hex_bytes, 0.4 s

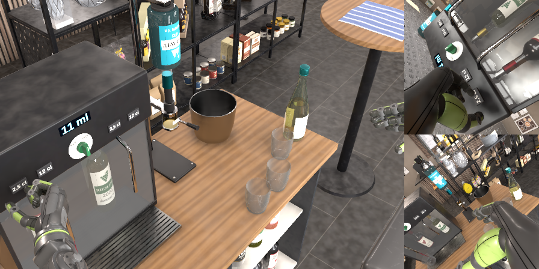R 359 537 643, -91 41 -9, -5 11 99, 96, tips 15 -12 123, 21 106 124, 4 106 125, -13 107 122, -28 104 102. L -357 640 561, -90 1 44, -44 0 -90, 18, tips 15 -23 125, 15 -70 125, 6 -43 74, -10 -41 66, -21 -39 60. Camera 1944, 0 65 76, 100 0 0

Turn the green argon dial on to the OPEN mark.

7F97FA7F18008008000008008008008008008008008008008008008008008008007ED49B5F197E7F5816CE6800800800800800800800800800800800800800800800
